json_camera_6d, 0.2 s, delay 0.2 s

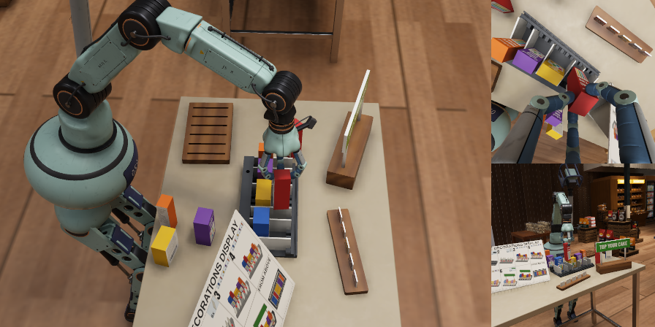R 89 17 1532, 3 70 72, 6 71 -70, 27, tips 0 -5 145, 27 15 146, -25 14 146. Base. Camera 1389, -2 -66 -75
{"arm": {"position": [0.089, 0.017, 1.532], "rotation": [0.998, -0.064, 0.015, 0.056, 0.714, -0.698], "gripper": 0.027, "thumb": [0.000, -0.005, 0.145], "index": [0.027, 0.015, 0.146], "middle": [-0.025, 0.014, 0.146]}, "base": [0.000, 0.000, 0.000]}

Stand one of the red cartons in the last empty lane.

{"arm": {"position": [0.053, 0.029, 1.549], "rotation": [0.997, 0.022, -0.079, -0.070, 0.714, -0.697], "gripper": 0.012, "thumb": [0.000, 0.000, 0.143], "index": [0.015, 0.009, 0.142], "middle": [-0.013, 0.009, 0.141]}, "base": [0.000, 0.000, 0.000]}
